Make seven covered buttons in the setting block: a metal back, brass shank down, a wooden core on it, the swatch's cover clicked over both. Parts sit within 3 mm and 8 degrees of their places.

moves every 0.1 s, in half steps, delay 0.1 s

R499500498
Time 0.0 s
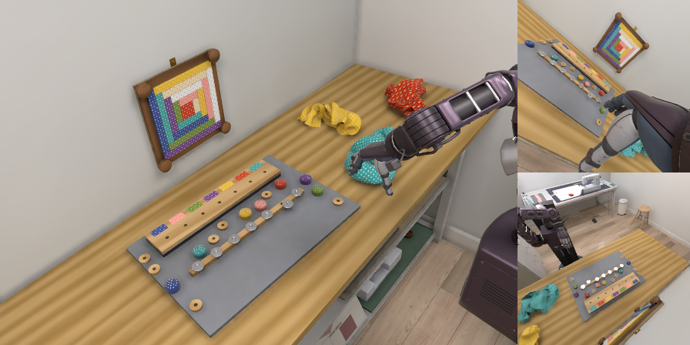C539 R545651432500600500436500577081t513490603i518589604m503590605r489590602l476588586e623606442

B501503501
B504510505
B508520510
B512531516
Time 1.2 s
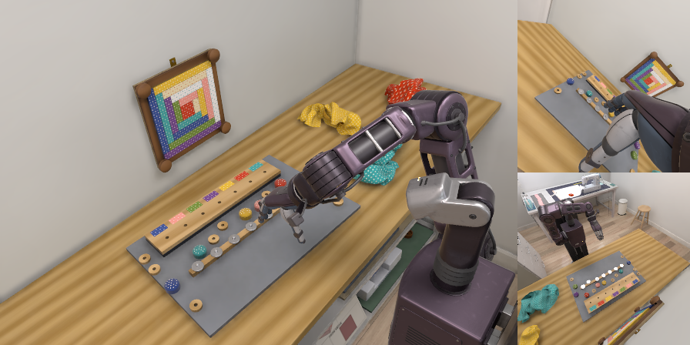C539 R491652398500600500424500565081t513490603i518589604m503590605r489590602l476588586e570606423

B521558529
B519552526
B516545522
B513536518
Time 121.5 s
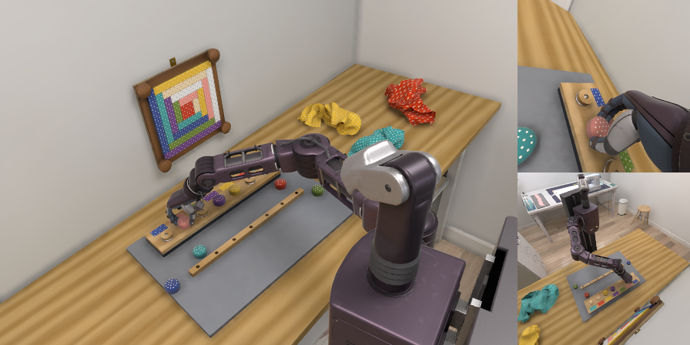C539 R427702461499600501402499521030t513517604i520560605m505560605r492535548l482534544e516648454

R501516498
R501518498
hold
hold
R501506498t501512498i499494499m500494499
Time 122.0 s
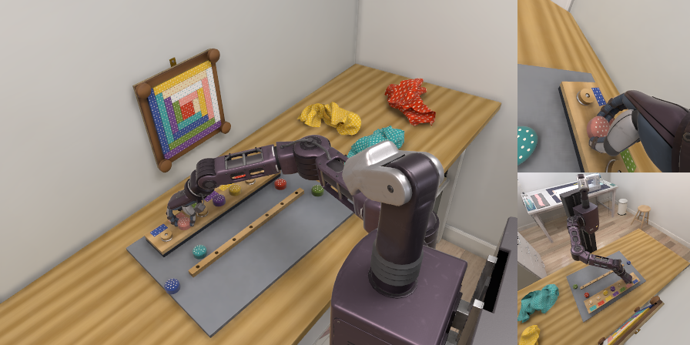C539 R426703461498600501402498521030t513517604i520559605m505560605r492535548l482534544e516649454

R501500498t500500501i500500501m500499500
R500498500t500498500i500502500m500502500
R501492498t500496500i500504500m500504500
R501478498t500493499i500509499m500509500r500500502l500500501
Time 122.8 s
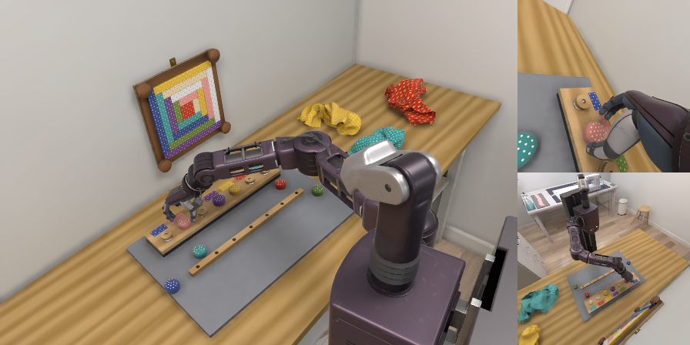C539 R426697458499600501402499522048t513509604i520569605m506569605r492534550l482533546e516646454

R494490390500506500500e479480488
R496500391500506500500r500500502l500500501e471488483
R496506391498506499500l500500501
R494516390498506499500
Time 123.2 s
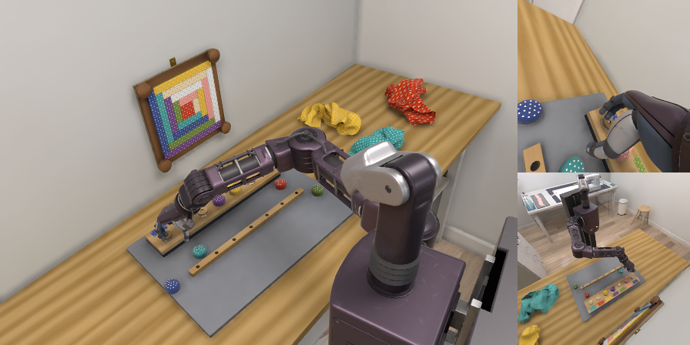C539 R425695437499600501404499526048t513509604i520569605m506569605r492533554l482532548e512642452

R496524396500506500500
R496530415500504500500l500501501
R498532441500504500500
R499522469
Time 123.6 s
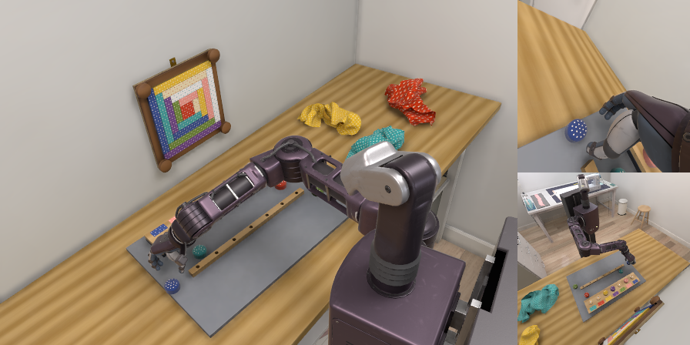C539 R424700417499600501405499530048t513509604i520570605m506569605r492533555l482532549e504645446

hold
hold
hold
R499514497
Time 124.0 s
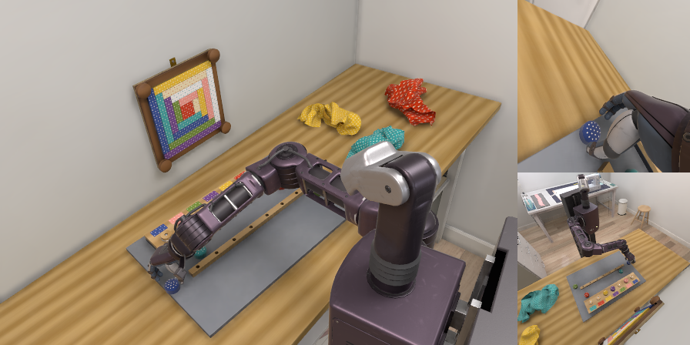C539 R424702413499600501405499531048t513509604i520570605m506569605r492533555l482533550e502647444

R500528496
R502532497e496514495
R501524498
R501512498
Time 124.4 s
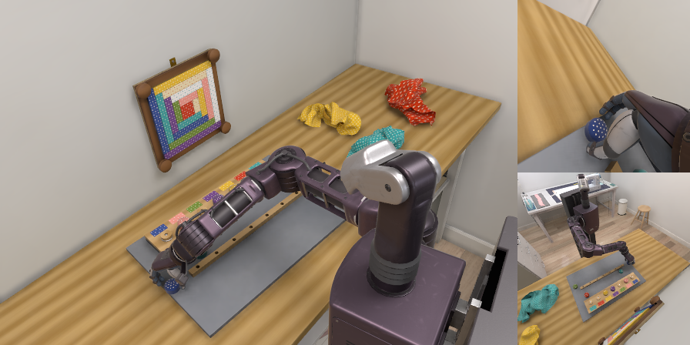C539 R424707413499600501405499531048t513509604i520570605m506569605r492533555l482533550e502649444

hold
R501500498
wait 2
R501498498500502500500t500512500i500488500m500488499
Rm500488499
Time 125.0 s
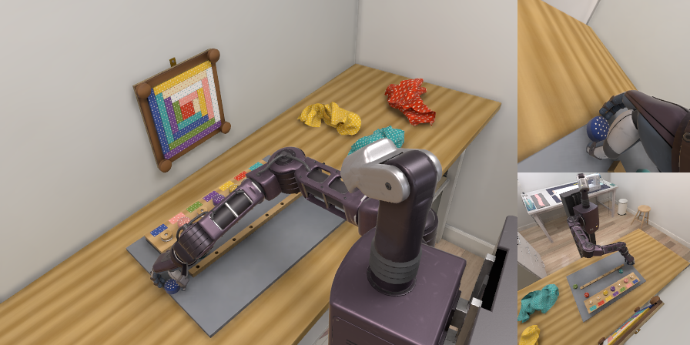C539 R424709413499600501405499531047t513510604i520569605m506569605r492533555l482533550e502650444

R500500496500504500500t500512500i499488500m500488500
R500500496t500502500i499499500m500499500
R500500496500504500500t501512497i499497499m500496498r500501499l500500499
R501496498t502521494i499493498m499492496r500500497l500500498
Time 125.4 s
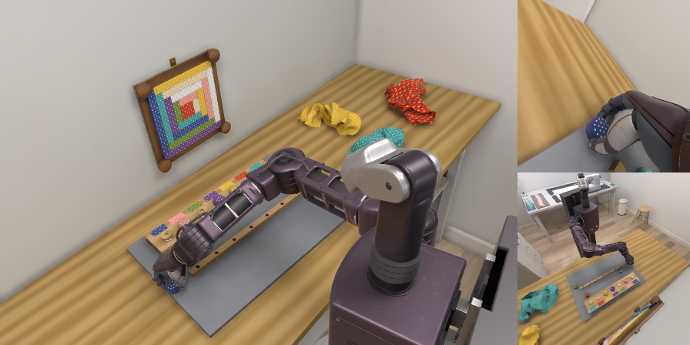C539 R424709413499600500406499533033t512515605i520561606m506561606r492533555l482533550e501650444

R501476498t502524493i499490497m499490496l501500498
R498454503t502523493i498487497m499487496l501500498
R492440530m500487496r500500498l501501498
R487436562500502500500t501522494r500500498l500500498
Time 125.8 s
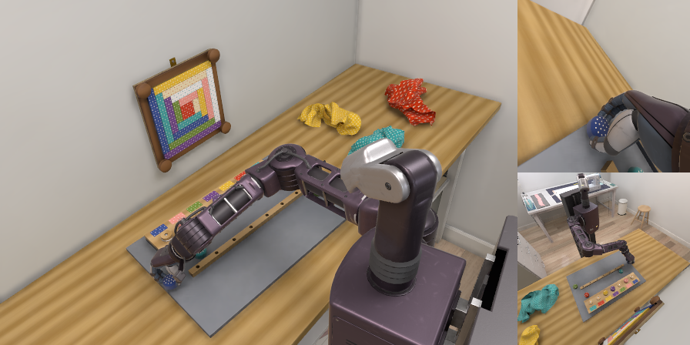C539 R424703414499600500406499534030t513518604i520561605m504561605r492533552l483533547e502648444

R481450588i499487497r500500498l500500498
R477466603
R474482608t501523493r500500498l500500498
R476494604503502499500
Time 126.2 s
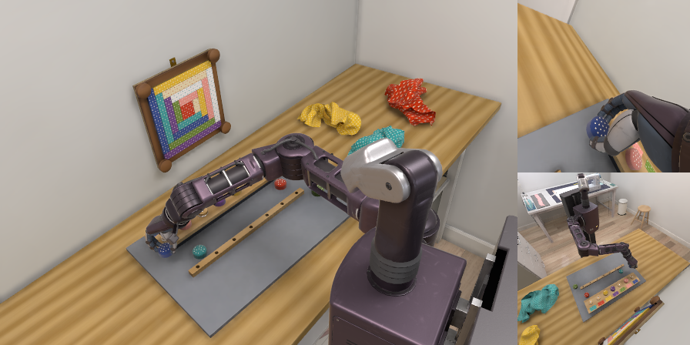C539 R420694433499600500406499535030t513518604i521560605m505560605r492533550l482533545e505643447

R479504587e497504498
R485508565m500488496r500501499l500501499e496504495
R492506534e493502496
hold
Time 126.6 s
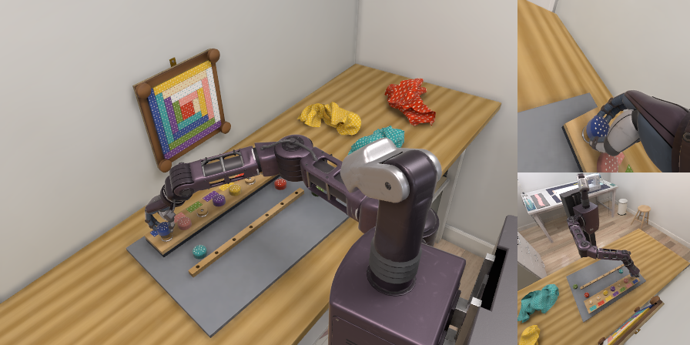C539 R416695450500600501407500536030t513518604i521560605m505560605r492534549l482534544e505644447

Rr499501499l500501499
hold
hold
R501516498498500503500
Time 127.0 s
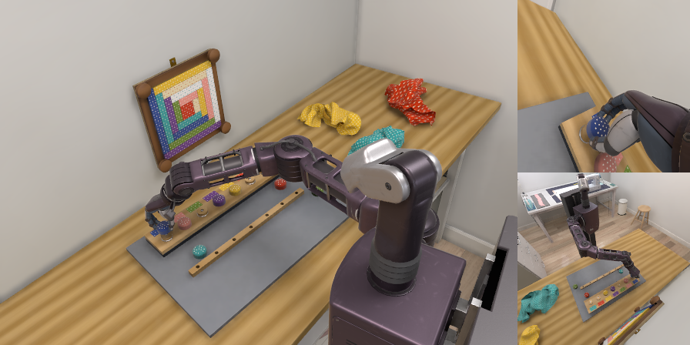C539 R416695451500600501407499536030t513518604i521560605m505560605r491535548l482535543e505644447

R502530497495500504500r500501499
R502534497
R499524497
R500520496
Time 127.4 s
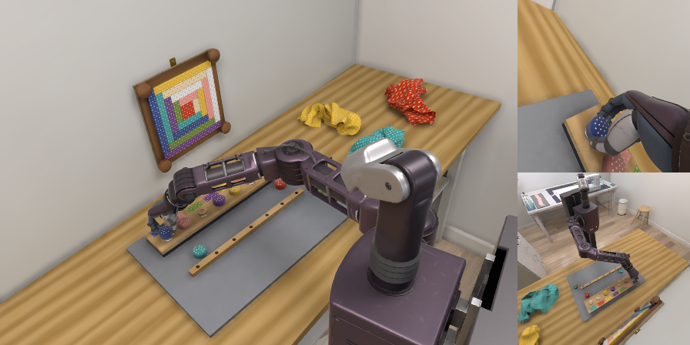C539 R416700451498600499407499536030t513518604i521560605m505560605r491536547l482535543e505647447

R501516498
R501516498
R501518498
R501518498
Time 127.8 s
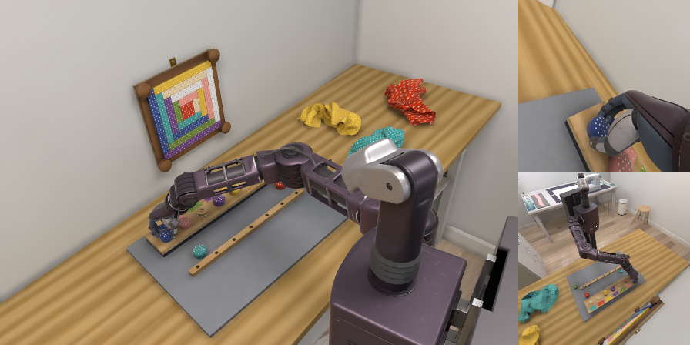C539 R416703450497600499407498536030t512518604i521560605m505560605r491536547l482535542e505649447

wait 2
R501508498t501512498i499494499m500494499
R501500498t501500500i500500501m500499500
R501498498t500498500i500502500m500502500
R501494498t500496500i500504500m500504500
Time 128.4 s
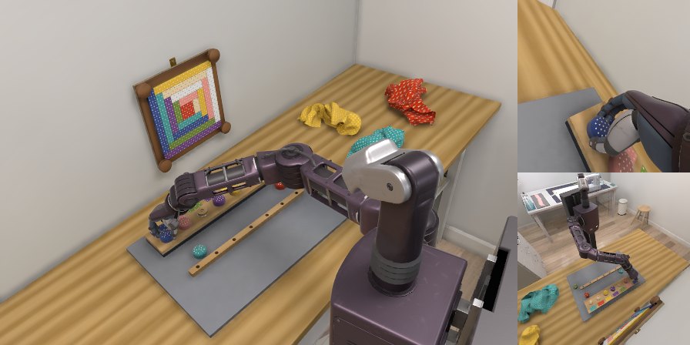C539 R416703450498600499407498536032t512517604i521561605m505561605r491536547l482535542e505649447

R501478498t500492500i500508500m500508500r500500501l500500501
R505462496499498502500i499508500m500508500r500497503l500498504
R527464486500488500500t500496500i499504500m500505500r500498505l500499503
R550476474501474498500r500499503l501499505
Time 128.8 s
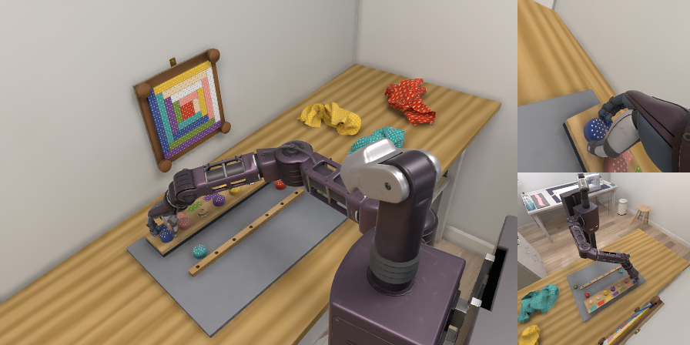C539 R416699450498600499406498535046t513510604i521568606m505568605r492535548l482534544e506647448

R565490468503468499500t500501500m501500500r500500502e561486538
R569500466503466499500r500501503l501499503
R570512464501466498500l500499502
R564520466501466498500r500501503l500500501
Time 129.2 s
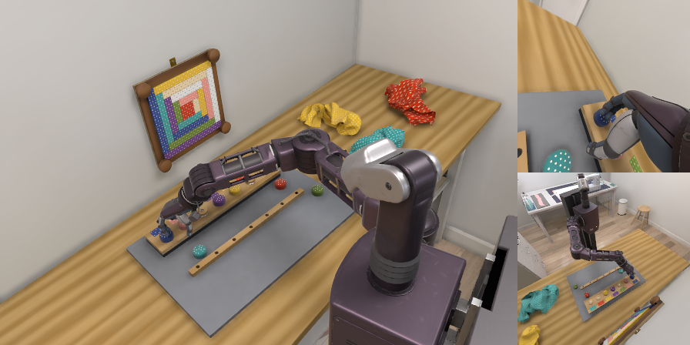C539 R428697445498600500401498516048t513509604i520569605m505569605r492534552l482533548e517645455

R550526474501470498500r500500502l500500501
R534526481501474498500
R518518489499484497500
R506508494
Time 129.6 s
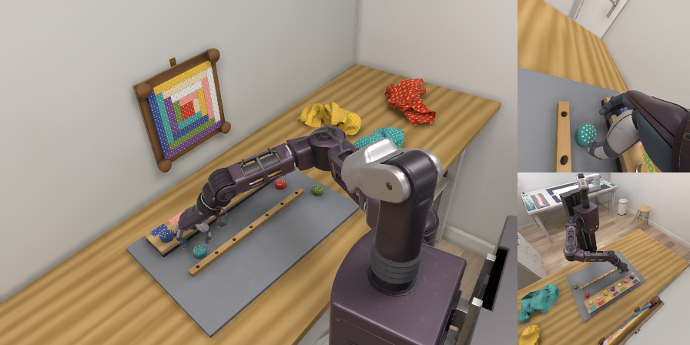C539 R438701440499600501400499495047t513509604i520569605m506569605r492534555l482533550e526647458

hold
hold
hold
R499514497
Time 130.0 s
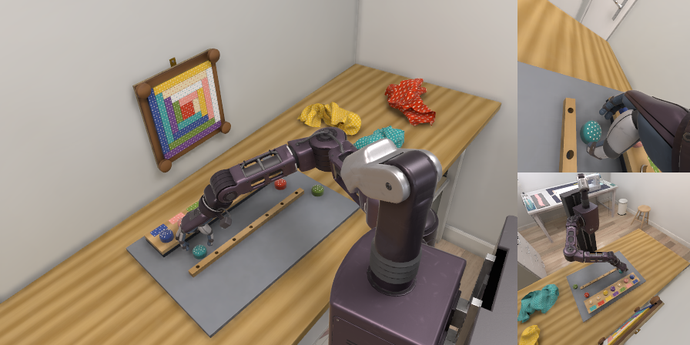C539 R439703439500600500400500492047t513510604i520569605m506569605r492534555l482533550e526648458

R499528497
R501532498
R501524498
hold
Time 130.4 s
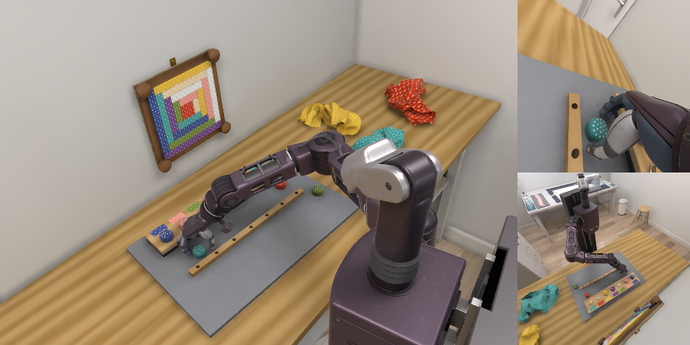C539 R439708440500600500400500492047t513510604i520569605m506569605r492534555l482533550e526650458

hold
hold
R499500497t500506500i500494500m500494500
R499500497500502500500t500512500i500488500m500488500
R500500496500504500500t500512500i500488500m500488500
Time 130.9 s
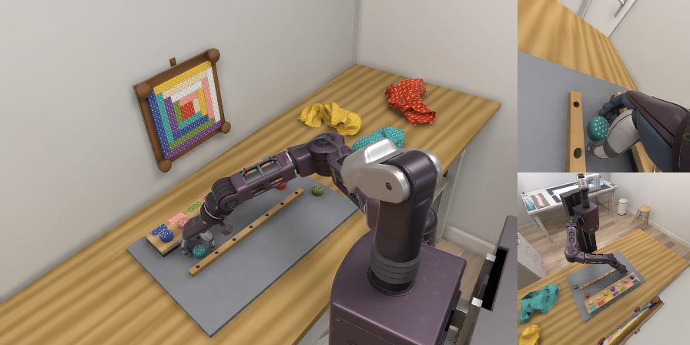C539 R439709439500600500400500492042t513512604i520566605m506567605r492534555l482533550e525651458

R502498497502504501500t500511500i500489500m500489500
R501498498502504501500t501505499i500498499m500499499
R501496498t502515496i499495498m499496497r500500498l500500498
R499476497t503524493i498492497m499493496l501500498e503484502
